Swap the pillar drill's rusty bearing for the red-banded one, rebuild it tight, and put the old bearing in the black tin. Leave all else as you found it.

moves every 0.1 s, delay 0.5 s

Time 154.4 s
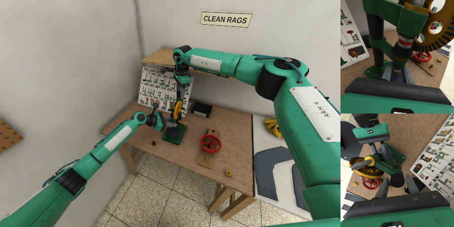C542 R515607403500600500459500591047e578546334 L507642384587542525527500404028e406629295 E495542

R500499499501445500500
R500499499501449500500
R501499499500468500500
R500499498500488500500
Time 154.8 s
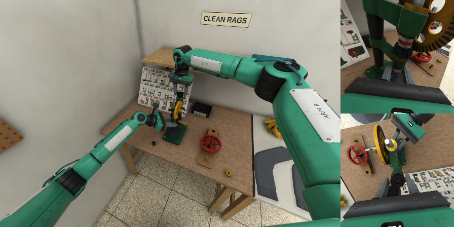C542 R515607403500600500405500531047e579548334 L507642384587542525527500404028e406629295 E495542

hold
R500499499500500500460
R500500499500501500460
R500500499500501499462
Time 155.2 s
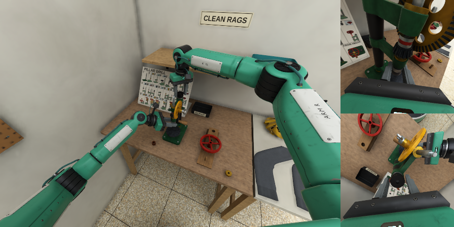C542 R515607403500600500410500457047e579548334 L507641384587542525527500404028e406629295 E495542

hold
R500500499500500500500
hold
hold
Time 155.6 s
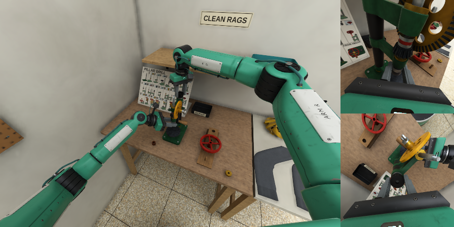C542 R515607403500600500412500453037e579548334 L507641384587542525527500404028e406629295 E495542

R500500499500523500500
R500500499500546500500
R500500499500554500500
R500500499500555500500
R500500499500555500500
R500500499500555500500e496497500
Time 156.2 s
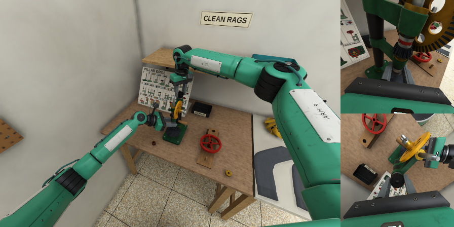C542 R515607403500600500412500453037e579548334 L507641384587542525527500404028e406629295 E495542

R500500498500556500500
R500500498499556500500
R500500498499555500500
R501500498500555500500
